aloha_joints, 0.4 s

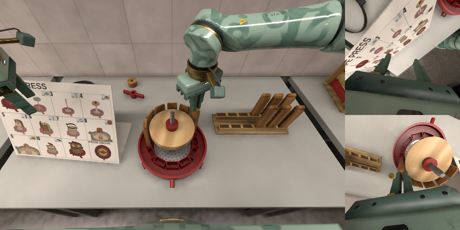R joints 106 24 -103 103 -110 95 19, 431 -75 1081, 0 -1 -100, -49 87 -1, 7. L joints 101 73 -87 112 138 -122 23, 403 373 1139, 0 -1 -100, -85 -52 1, 61. Torso joints 404. Base. Head -1 52. Camera 120 -1 1434, 62 -1 -79, -1 -100 0
[1.771, 1.275, -1.513, 1.950, 2.413, -2.129, 0.396, 0.55, 1.852, 0.422, -1.806, 1.802, -1.927, 1.666, 0.329, 0.06, 0.404, 0.000, 0.000, 0.000, -0.014, 0.906]

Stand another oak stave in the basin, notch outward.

[1.771, 1.275, -1.513, 1.949, 2.413, -2.129, 0.395, 0.55, 1.831, 0.418, -1.815, 1.798, -1.942, 1.649, 0.338, 0.00, 0.404, 0.000, 0.000, 0.000, -0.014, 0.906]
